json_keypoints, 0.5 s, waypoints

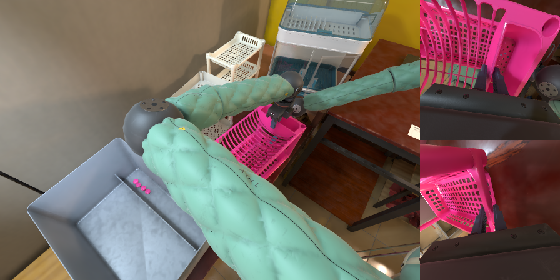R 693 -174 61, -11 55 -83, 17 -81 -56, 16. L 681 -116 256, -1 0 -100, 21 -98 0, 14. Base. Camera 350 377 904, 51 -27 -82, -51 -86 -3
{"right": {"points": [706.7, -240.3, 160.8, 689.9, -159.6, 71.7, 696.1, -189.0, 51.3]}, "left": {"points": [682.2, -116.4, 376.3, 684.9, -133.3, 256.3, 677.7, -99.6, 256.3]}, "base": [0.0, 0.0, 0.000]}

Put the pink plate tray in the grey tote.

{"right": {"points": [706.6, -241.0, 159.8, 691.2, -166.7, 66.3, 694.5, -182.9, 55.0]}, "left": {"points": [682.1, -115.6, 417.1, 683.4, -125.5, 297.1, 679.1, -106.0, 297.1]}, "base": [0.2, 0.1, 0.000]}
